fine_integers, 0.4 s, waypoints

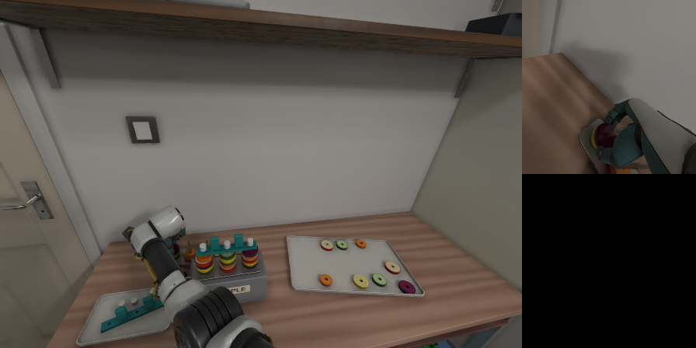R 729 -76 46, -1 1 -100, 99 -15 -1, 40, tips 15 19 124, 23 73 125, 6 74 125, -10 43 56, -22 42 51. Base. Camera 111 -50 622, 76 -48 -44, -52 -86 4
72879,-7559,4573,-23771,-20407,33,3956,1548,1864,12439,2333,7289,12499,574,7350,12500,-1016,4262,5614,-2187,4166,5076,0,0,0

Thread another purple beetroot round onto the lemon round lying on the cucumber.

72833,-7535,4339,-23758,-20399,35,2471,1574,2854,12298,2331,6820,12447,575,6887,12395,-1051,4208,5597,-2122,4087,5118,5,-6,0
